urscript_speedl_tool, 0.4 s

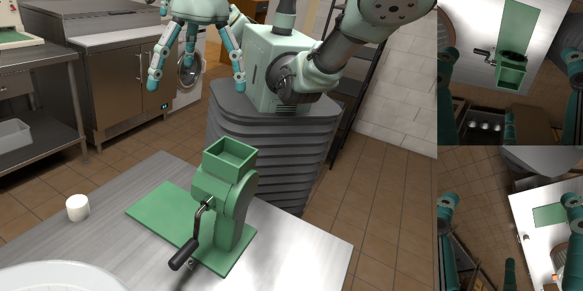R -68 122 859, 0 100 0, 21 0 -98, 142, tips 0 -82 147, 71 41 147, -71 41 147. L -23 169 482, 0 100 0, -21 0 98, 142, tips 0 82 147, 71 -41 147, -71 -41 147. Camera 561, 6 54 84, 99 -11 0

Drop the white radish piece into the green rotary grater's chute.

speedl(in_tool([0.001, 0.000, 0.039, 0.00, 0.00, 0.00]), a=5) # right
rq_move(0) # right
set_thumb([0.000, 0.000, 0.000]) # right
set_index([0.000, 0.000, 0.000]) # right
set_middle([0.000, 0.000, 0.000]) # right
speedl(in_tool([-0.002, 0.000, 0.037, 0.00, 0.00, 0.00]), a=5) # left
rq_move(0) # left
set_thumb([0.000, 0.000, 0.000]) # left
set_index([0.000, 0.000, 0.000]) # left
set_middle([0.000, 0.000, 0.000]) # left
